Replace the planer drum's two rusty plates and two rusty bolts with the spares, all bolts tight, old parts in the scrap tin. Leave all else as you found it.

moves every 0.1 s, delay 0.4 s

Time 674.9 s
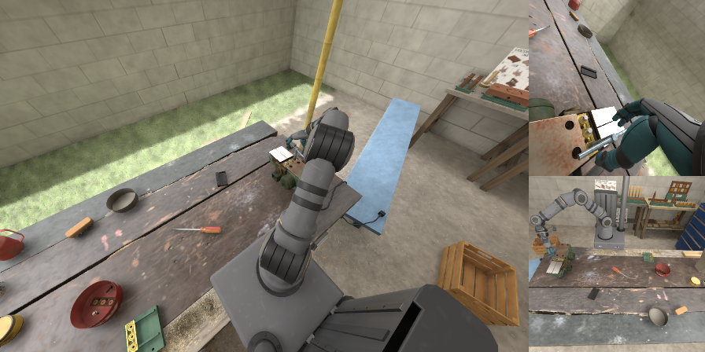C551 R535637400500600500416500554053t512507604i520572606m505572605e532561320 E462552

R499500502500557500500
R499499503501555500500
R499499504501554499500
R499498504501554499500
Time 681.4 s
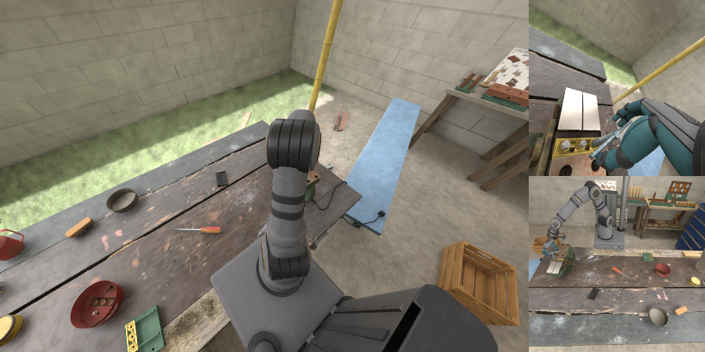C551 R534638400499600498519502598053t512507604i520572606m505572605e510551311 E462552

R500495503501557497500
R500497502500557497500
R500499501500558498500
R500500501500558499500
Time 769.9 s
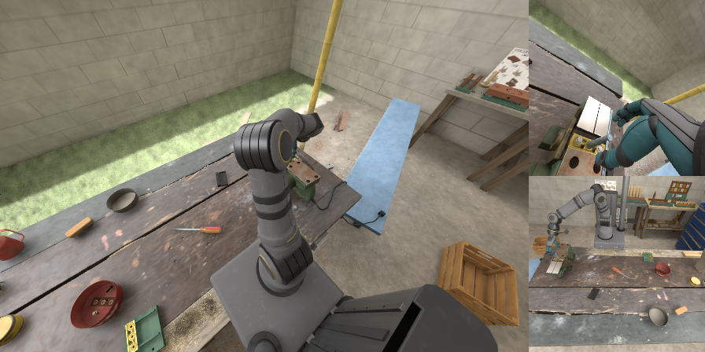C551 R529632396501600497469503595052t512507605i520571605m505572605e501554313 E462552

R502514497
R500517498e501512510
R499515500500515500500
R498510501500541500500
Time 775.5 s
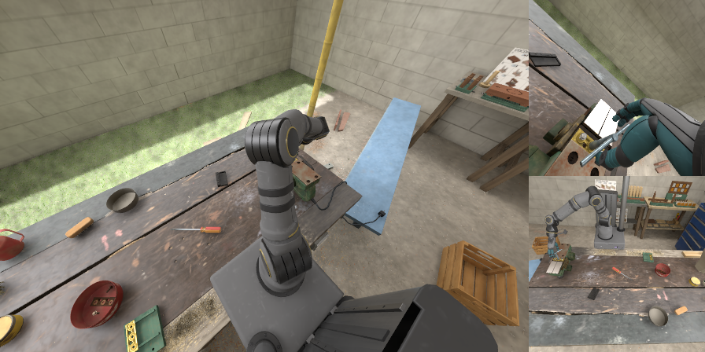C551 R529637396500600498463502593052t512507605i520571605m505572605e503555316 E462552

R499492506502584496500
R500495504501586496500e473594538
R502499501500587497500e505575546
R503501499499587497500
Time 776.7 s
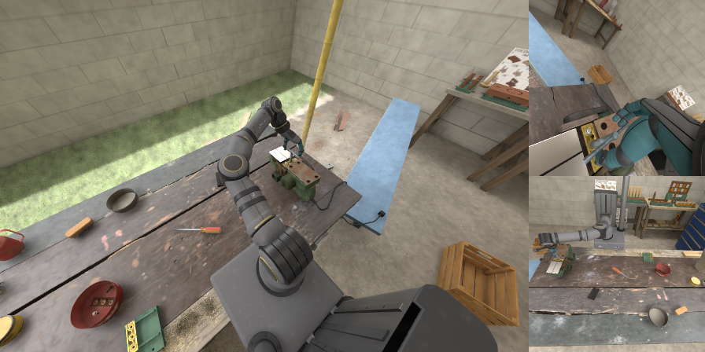C551 R530637398500600501585501448052t512507605i520571605m505572605e479599336 E462552

R498489497500415498500e485437450
R499489497501414498500e514417454
R500491496501414498500
R501495495501415499500
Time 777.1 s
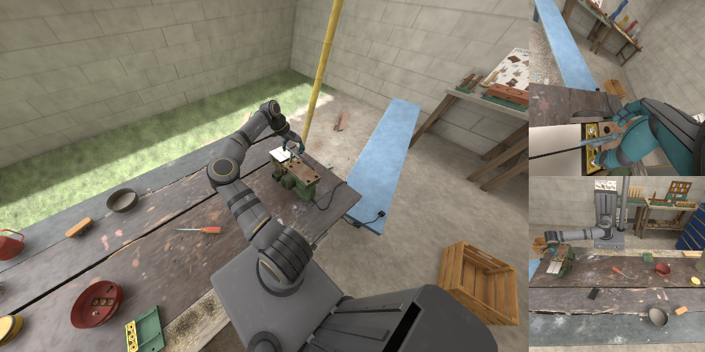C551 R530636398498600500599502489052t512507605i520571605m505572605e470596328 E462552

R500497496501415499500
R500495497502415499500e598448492
R499491500504414500500e575479510
R500490501505413501500e553503528
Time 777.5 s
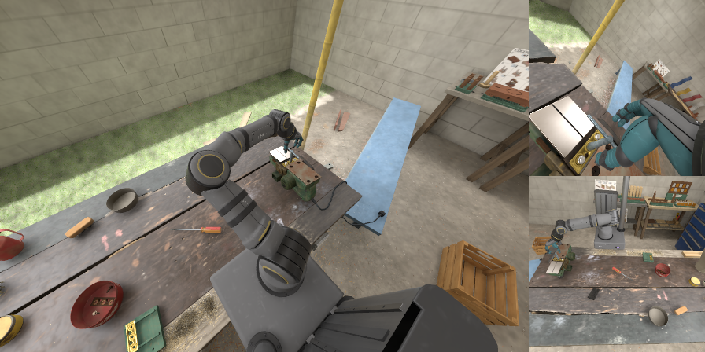C551 R529633398498600499571503571052t512507605i520571605m505572605e470574314 E462552

R501493501504413502500e541520543
R502496500503413502500e537533551
R503499499501414503500
R503503497500431503500
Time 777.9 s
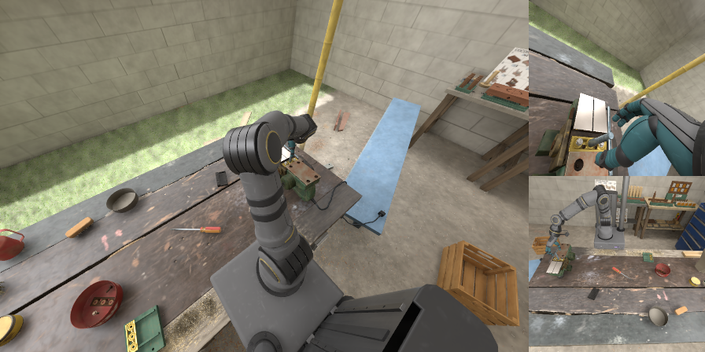C551 R529633396500600496491504600052t512507605i520571605m505572605e497553311 E462552

R503508497499455502500
R502513497499478502500
R500517498
R500515499
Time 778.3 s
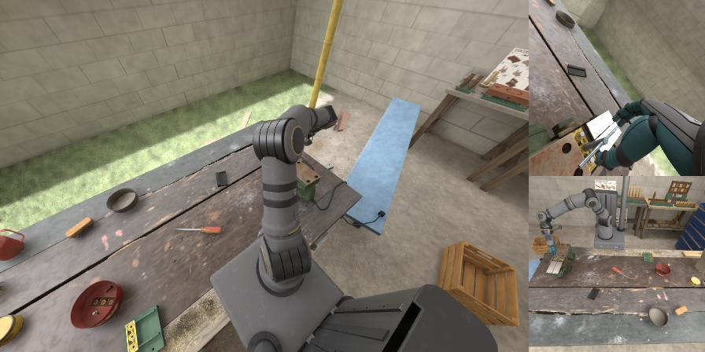C551 R529631397502600500416502555052t512507605i520571605m505572605e508561324 E462552

hold
hold
hold
hold
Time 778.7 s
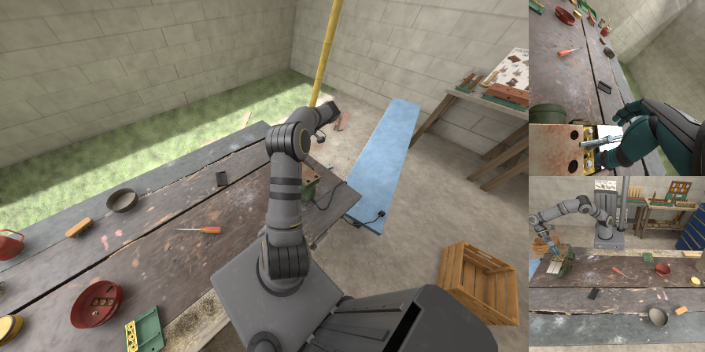C551 R530634396500600500402500519052t512507605i520571605m505572605e514568331 E462552

R498500501500525500500
R498500502500550500500e479471473
R497499502500572500500
R498499501500581500500
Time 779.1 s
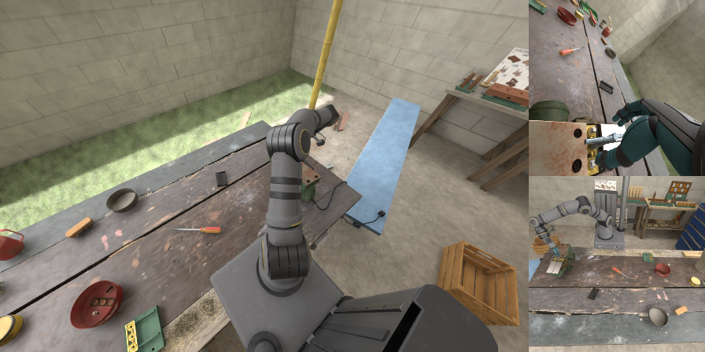C551 R530637396500600500402500519052t512507605i520571605m505572605e514569332 E462552

R499499501500584500500e466467450
R499500500500585500500
R500501500500585500500e449493467
R500501501500584500500
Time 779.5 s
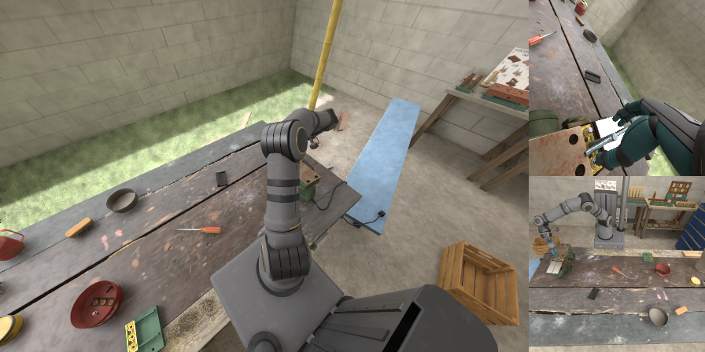C551 R529637396500600500415500553052t512507605i520571605m505572605e510563326 E462552

R501499503502583499500
R500495506503582497500
R500492507503582496500
R499493506502584496500
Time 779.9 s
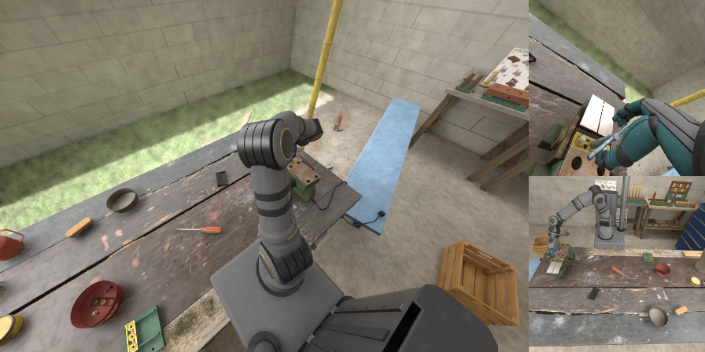C551 R529637396500600498487502599052t512507605i520571605m505572605e499554313 E462552

R501496503501586496500e476592537
R502500501500587497500e508572546
R503502499499587497500
R503502498498585498500
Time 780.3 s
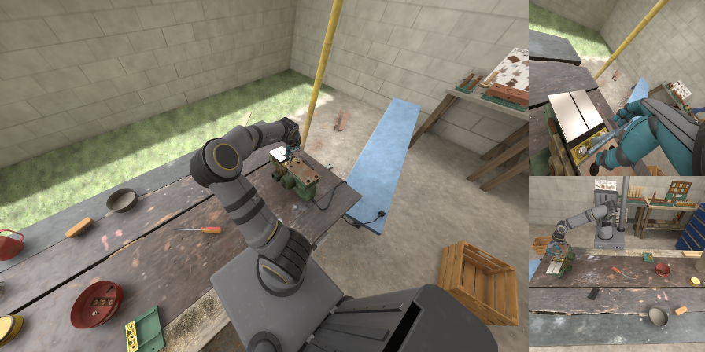C551 R530638397497600498566504575052t512507605i520571605m505572605e472571315 E462552

R503501497498567498500
R503500497498541498500
R501499498498500499500e501503502
R499498499499463500500e469497478
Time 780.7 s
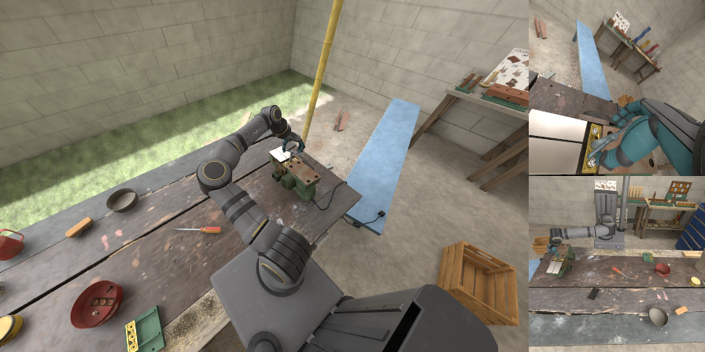C551 R530637398498600501600502496052t512507605i520571605m505572605e468595326 E462552

R497495500499436500500
R497491500500422500500
R497489499500416499500e465454447
R498489498500414498500e487434450
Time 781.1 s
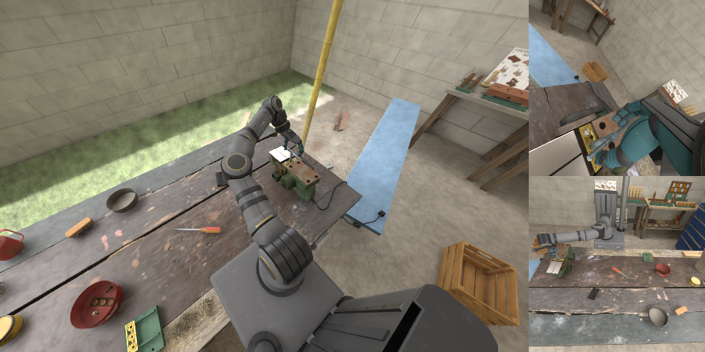C551 R530637397500600501584500446052t512507605i520571605m505572605e479599336 E462552

R499490496501414498500e517414454
R500491496501415498500
R501495495501415499500
R500497496501415499500
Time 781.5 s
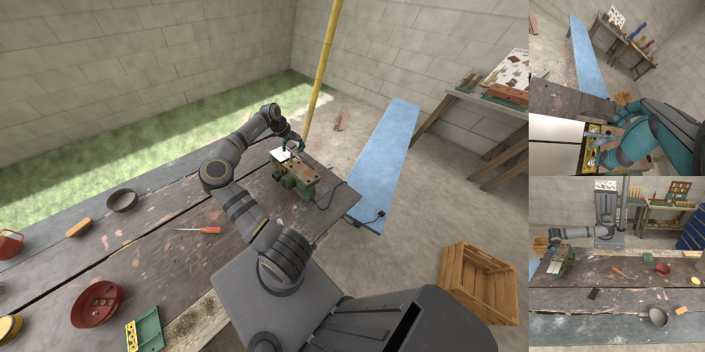C551 R530635398498600500599502513052t512507605i520571605m505572605e467592324 E462552

R500495498502414499500e596451494
R499491500504414500500e573482512
R500490501505413501500e551506530
R501493500504413502500e541522544
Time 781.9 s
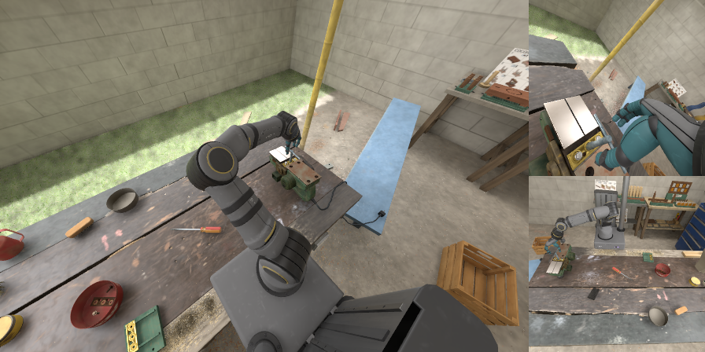C551 R529633397498600498552503585052t512507605i520571605m505572605e477565312 E462552

R502496499502413502500e537534551
R503499498501415503500e536542552
R503504498500434503500
R503509497499458503500
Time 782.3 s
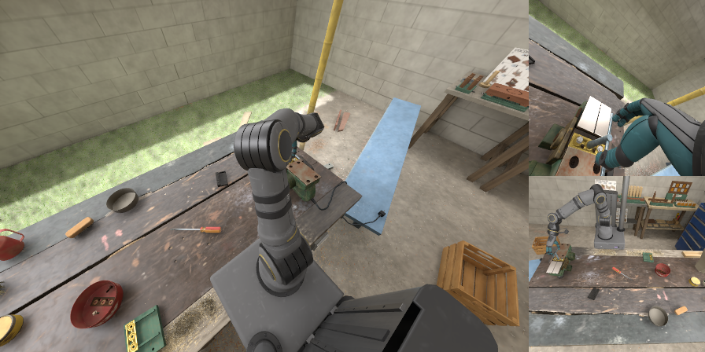C551 R529632396501600497467503594052t512507605i520571605m505572605e501554313 E462552

R501514498
R500517499499494501500
R499514500500518500500
R499510501500544500500
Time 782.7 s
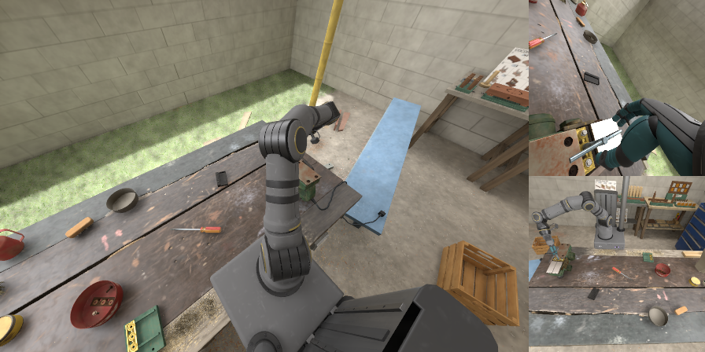C551 R529631396502600501407501536052t512507605i520571605m505572605e511564328 E462552

R498503501500566500500e473464463
R498501500500578500500
R498500500500583500500
R499500500500585500500
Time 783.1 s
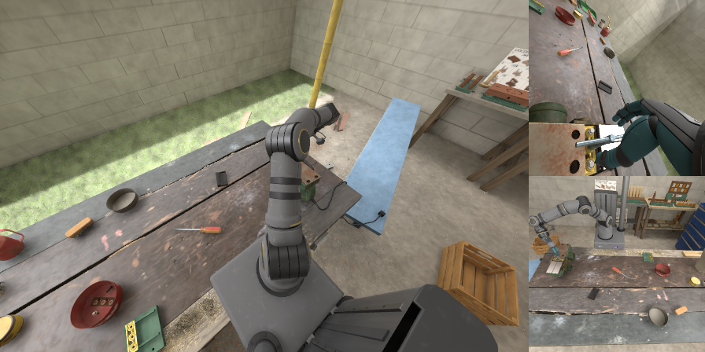C551 R530636396500600500402500522052t512507605i520571605m505572605e513568331 E462552

R500501501500585500500e454488464
R500501501500582500500
R500499503501581499500
R500496505502580498500
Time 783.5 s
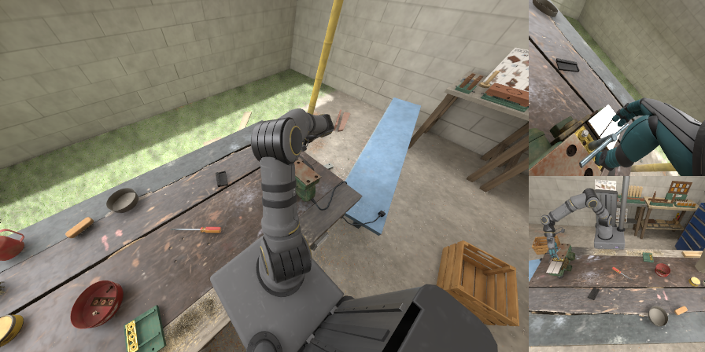C551 R529637397500600499441501581052t512507605i520571605m505572605e505558320 E462552

R500493506503581497500e404598518
R499492506503583496500
R500495504501585496500
R501498502500586496500
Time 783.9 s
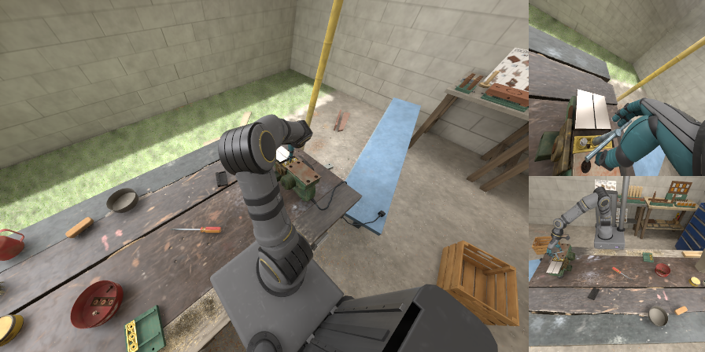C551 R529639396498600496524504597052t512507605i520571605m505572605e489557312 E462552

R503501500499587497500
R503502499499587497500e549538554
R503501497498574497500
R503501497498550498500
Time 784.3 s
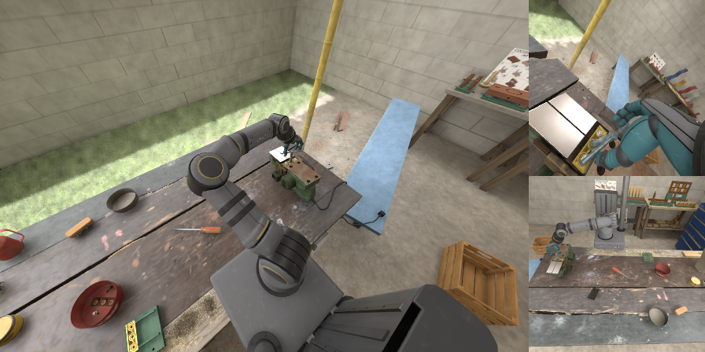C551 R530637398497600500588503547052t512507605i520571605m505572605e465585318 E462552

R502500497
hold
hold
hold
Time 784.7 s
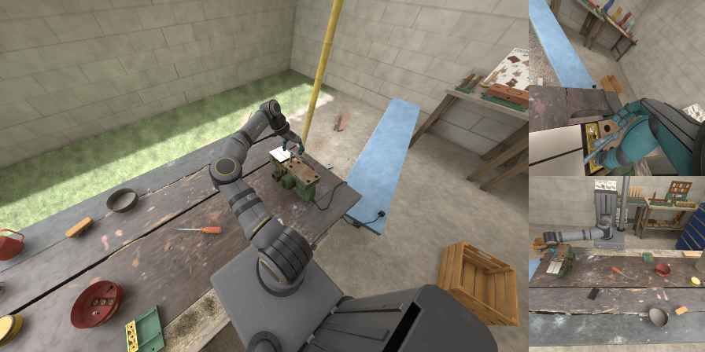C551 R530637398499600502592502461052t512507605i520571605m505572605e475598333 E462552

hold
R499499501500475500500
R498497501500450500500
R497494500500429500500e446482454
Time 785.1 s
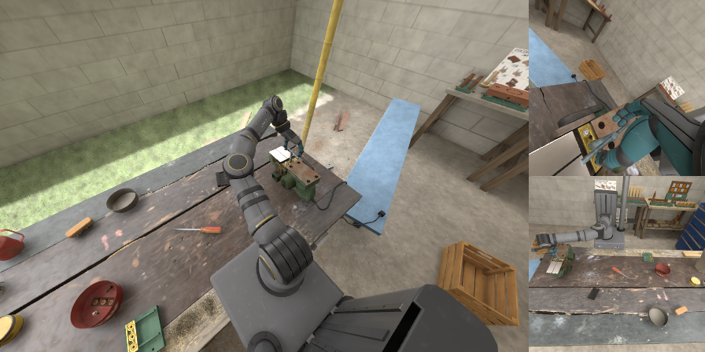C551 R531637397500600500581500442052t512507605i520571605m505572605e481600337 E462552

R497491499500419499500e452470448
R498489498500416499500e468452447
R499488498500414498500e492430451
R499489496501414498500
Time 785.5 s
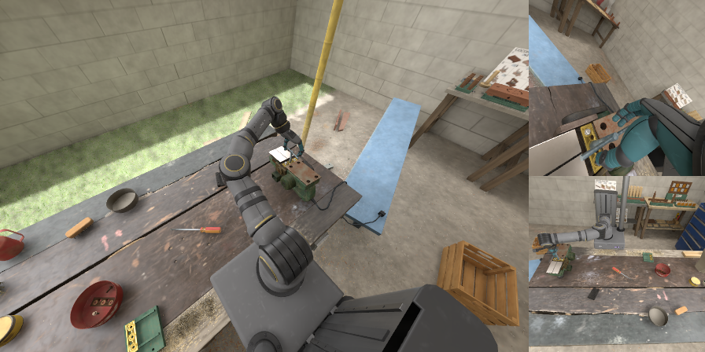C551 R530637398499600500590501456052t512507605i520571605m505572605e476599334 E462552

R500492496501415498500
R500496495501415499500
R500497496502415499500e604427481
R500494498503414499500e591459497
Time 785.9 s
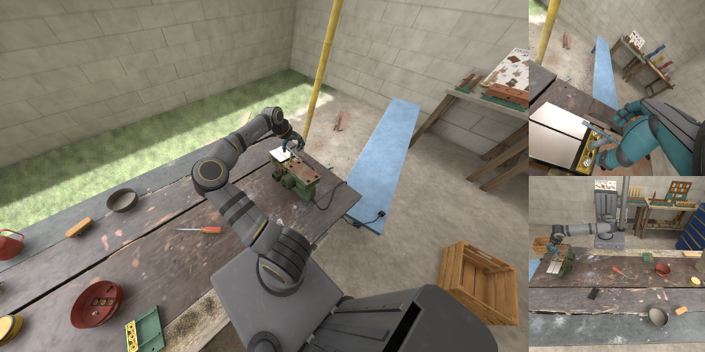C551 R529634398497600499592503539052t512507605i520571605m505572605e465586319 E462552

R500491500504414500500e568488516
R500491501504413501500e550509533
R501494500503413502500e540524546
R502497499502413502500e537536552
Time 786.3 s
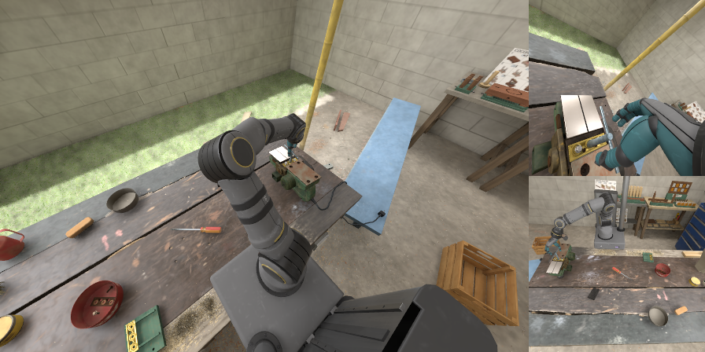C551 R529634396498600496528504596052t512507605i520571605m505572605e487557311 E462552

R503500498501418503500
R503505497500439503500
R503510497499463503500
R502515498
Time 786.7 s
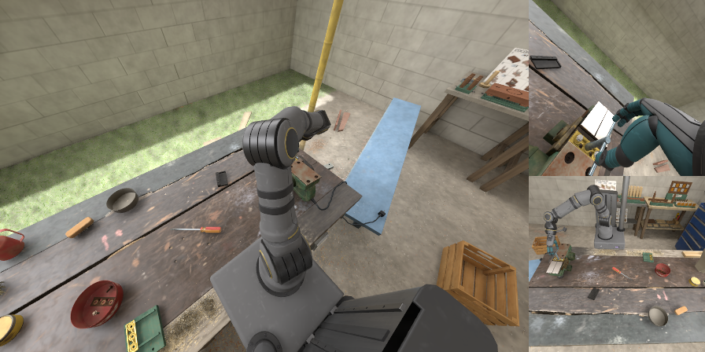C551 R529632396502600498443502582052t512507605i520571605m505572605e504556317 E462552

R501518499
R500514500
hold
hold
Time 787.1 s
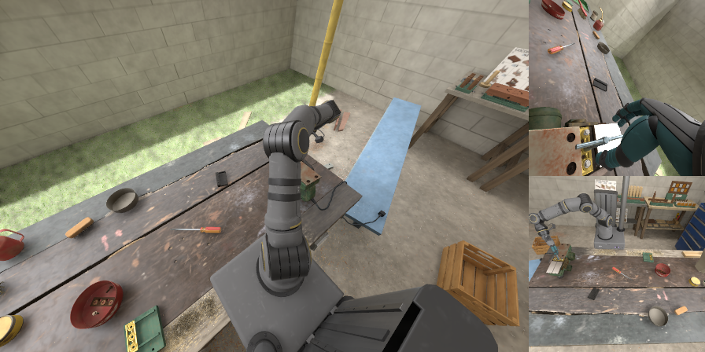C551 R529632396500600501403500524052t512507605i520571605m505572605e513566330 E462552

hold
hold
R499500500500516499500
R499500501500533499500
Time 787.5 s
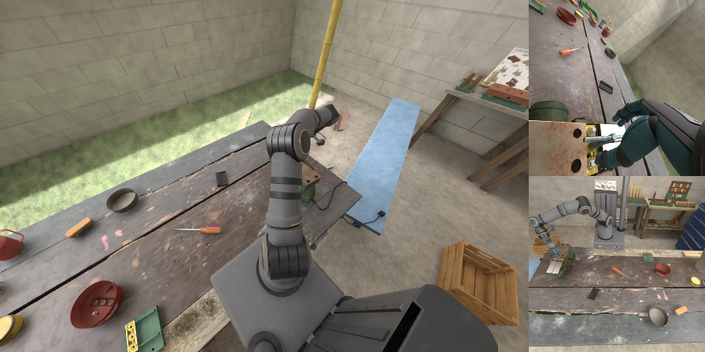C551 R530637396500600500402500519052t512507605i520571605m505572605e514569332 E462552

R498499501500548500500e480472474
R498499500500554500500
R498499500500556500500
R499500501500557500500
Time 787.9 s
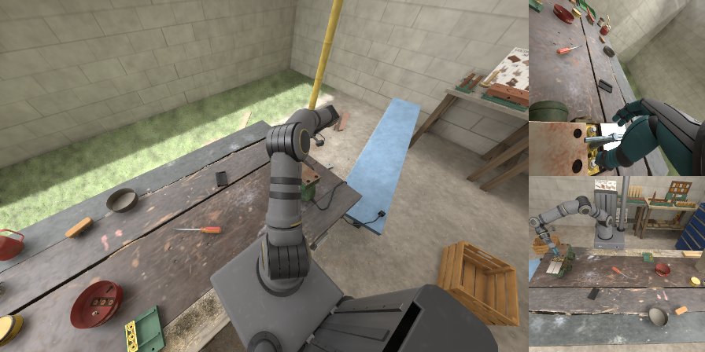C551 R530637396500600500403500525052t512507605i520571605m505572605e514568331 E462552

R499500501500557500500
R499500501500557500500e476483468
R499499501501557500500
R499500501500557500500
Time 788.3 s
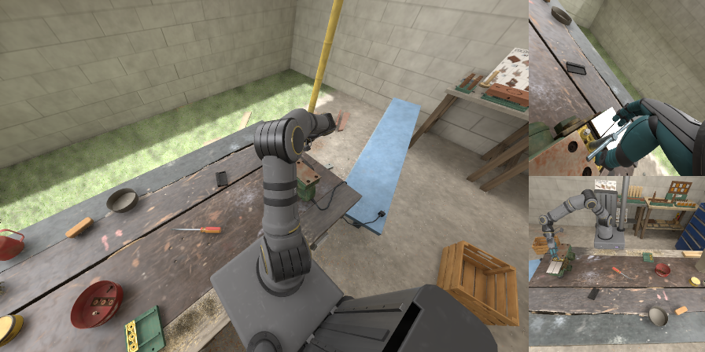C551 R529637396500600500430500572052t512507605i520571605m505572605e508560323 E462552

R500500502500557499500e451509488
R500500503500557499500
R500498504501556498500
R499496504502556498500e418563510
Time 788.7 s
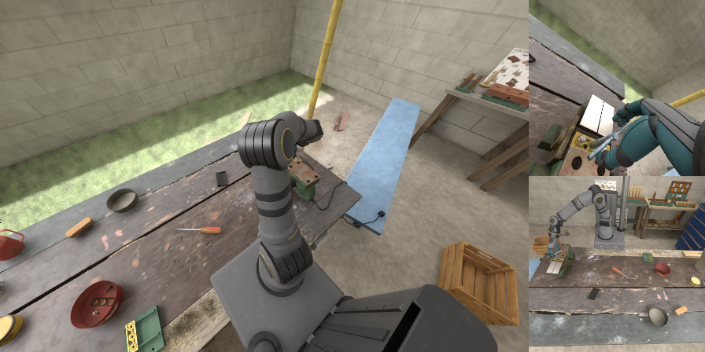C551 R529637396500600499483501599052t512507605i520571605m505572605e501554314 E462552

R500495504502556498500
R499496504501557498500
R500498503501558498500
R501500502500558498500
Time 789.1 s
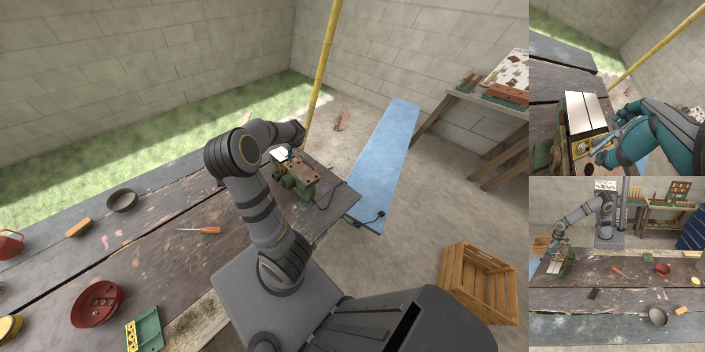C551 R529638396498600498541502591052t512507605i520571605m505572605e485559312 E462552

R502500501500558498500
R502500500500558499500e511543532
R503500500500558499500
R503501499500558499500
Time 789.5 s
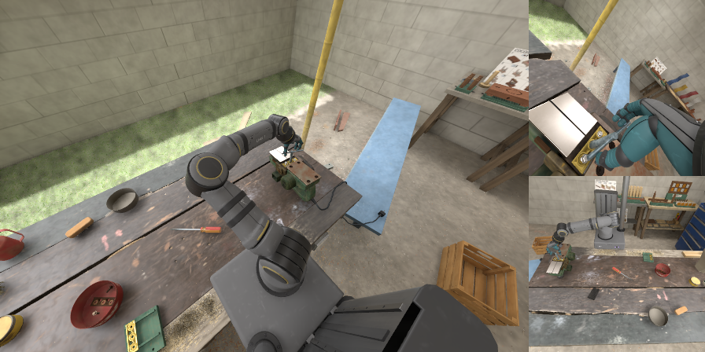C551 R529637398499600500585501553052t512507605i520571605m505572605e466580316 E462552

R503501499500558499500
R502500498499555500500
R502500499499541500500
R501499499
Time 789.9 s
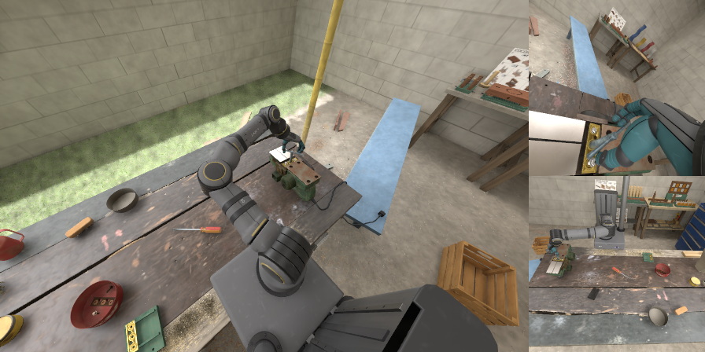C551 R530637398499600500600501496052t512507605i520571605m505572605e467595325 E462552

hold
hold
hold
R500500500
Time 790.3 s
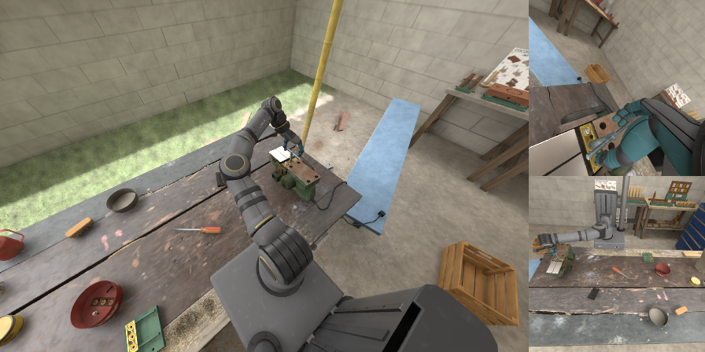C551 R530637397500600500584500446052t512507605i520571605m505572605e478599335 E462552

R500500500501496500500e495502499
R499499501501475500500e475500485
R498498501501451500500
R497494501500431500500e448484456
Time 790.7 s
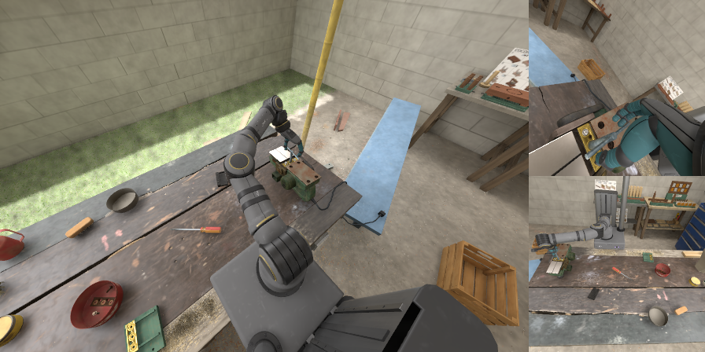C551 R531637397500600499581500441052t512507605i520571605m505572605e481599337 E462552

R497491499500420499500e453470449
R498489498500416499500e469452449
R499488497501414498500e492429450
R500489496501414498500
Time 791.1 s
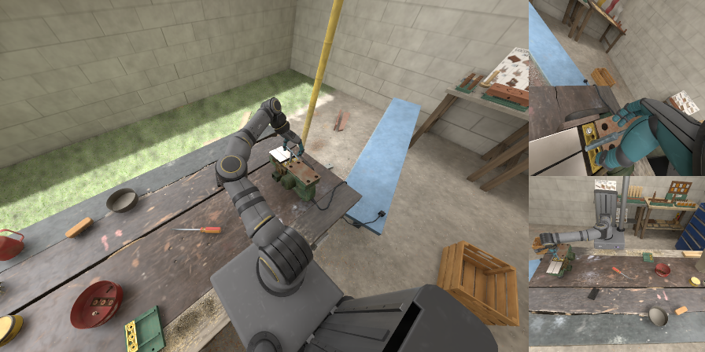C551 R530637398499600501594501465052t512507605i520571605m505572605e476599334 E462552

R500492496501415498500
R500496495501415498500
R500497496501415499500e604426482
R500494498503414499500e591458498
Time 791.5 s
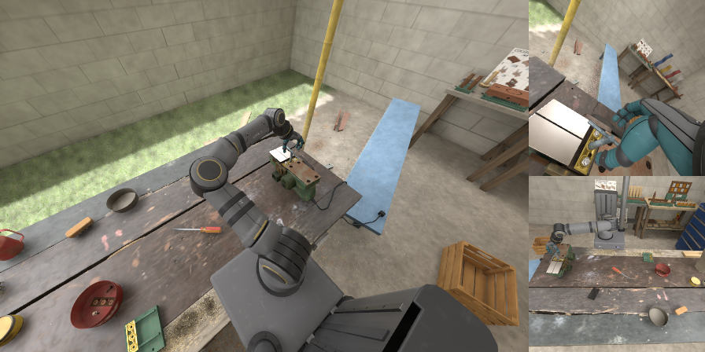C551 R529634398497600499587503549052t512507605i520571605m505572605e465587319 E462552

R500491500504413500500e568488517
R500491501504413501500e550510533
R501494500503413502500e541525546
R502497499502413503500e537536552
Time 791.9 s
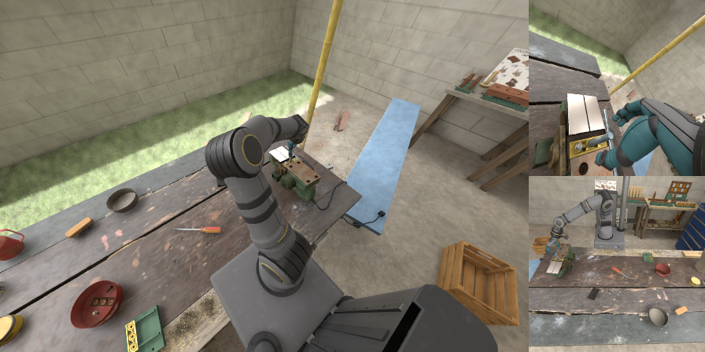C551 R529634396499600496517504598052t512507605i520571605m505572605e486557311 E462552

R503500498500418503500
R503505497500439503500
R503510497499463502500
R502515498
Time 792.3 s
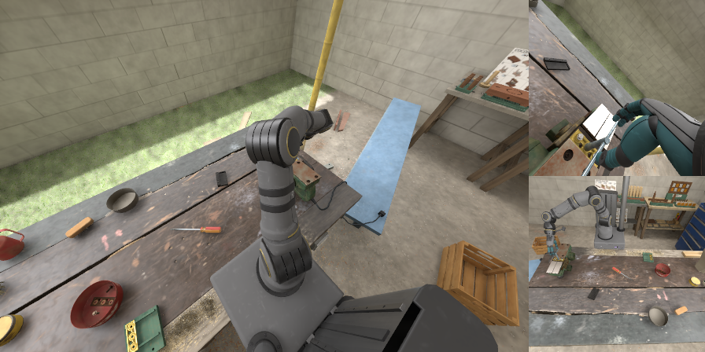C551 R529632396502600499434502575052t512507605i520571605m505572605e504556317 E462552

R501517499
R500514500
hold
hold
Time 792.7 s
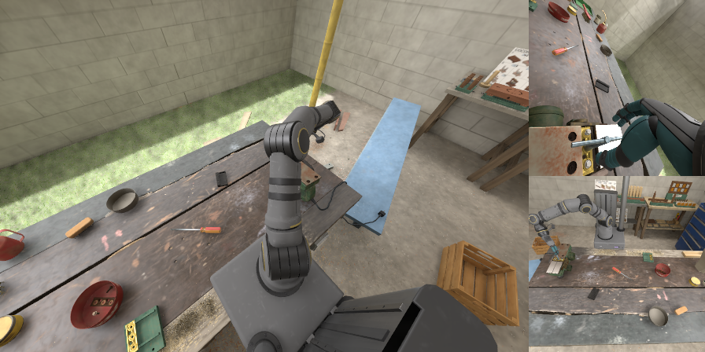C551 R530633396500600500402500522052t512507605i520571605m505572605e513566330 E462552

hold
hold
R499500500500516500500
R499500500500533500500
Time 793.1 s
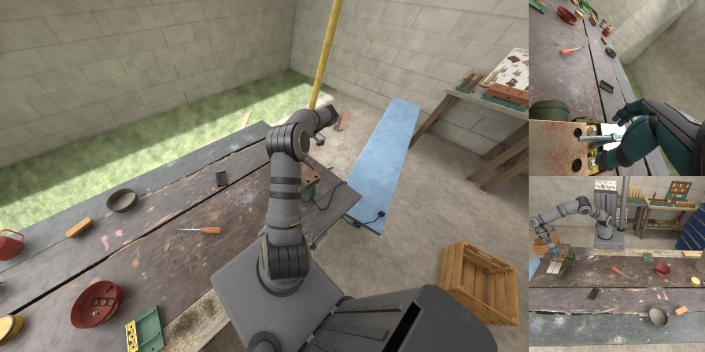C551 R530637396500600500402500519052t512507605i520571605m505572605e514569332 E462552

R498499501500548500500
R498499500500554500500e477471469
R498499501500556500500
R499499501500557500500
R499499501501557500500
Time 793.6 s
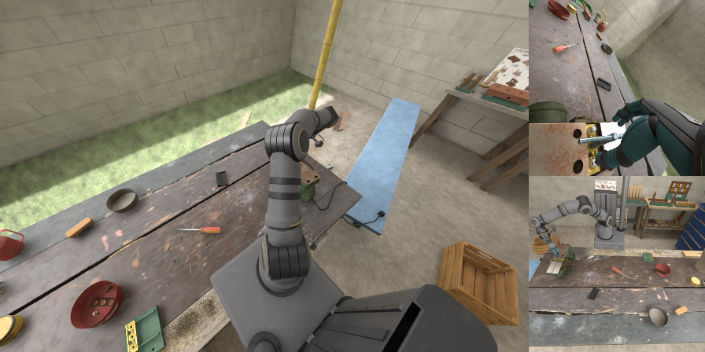C551 R530638396500600500405500530052t512507605i520571605m505572605e512567330 E462552

R499499501501557500500
R499500501500557500500e473488472
R499500501500557500500
R500500502500557499500e450510489
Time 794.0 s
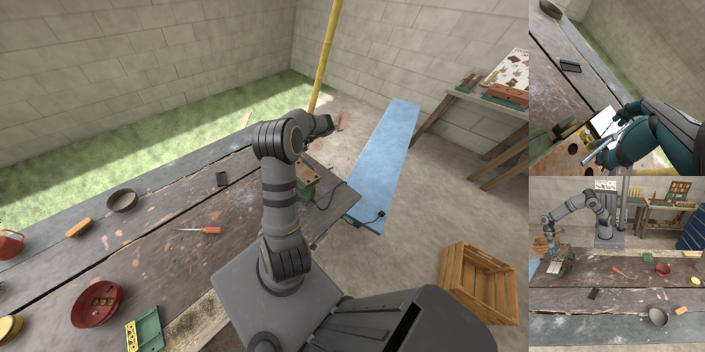C551 R529638396500600499436501577052t512507605i520571605m505572605e506558321 E462552

R500500503501557499500
R500498504501556498500
R499497504502556498500
R499496504501557498500
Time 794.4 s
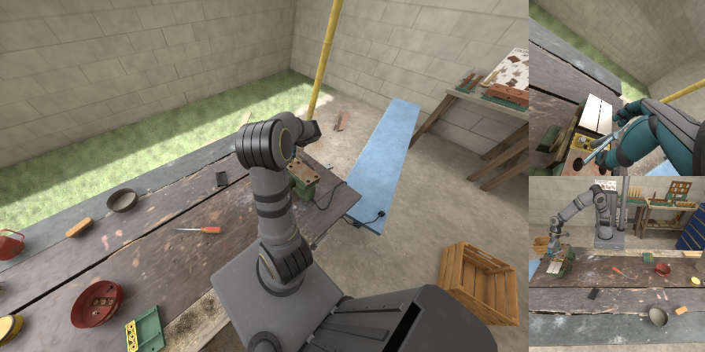C551 R529638396499600499490501600052t512507605i520571605m505572605e499554312 E462552

R500496504501557498500e442581518
R500498503501558498500e462577522
R501499502500558498500
R502500501500558499500
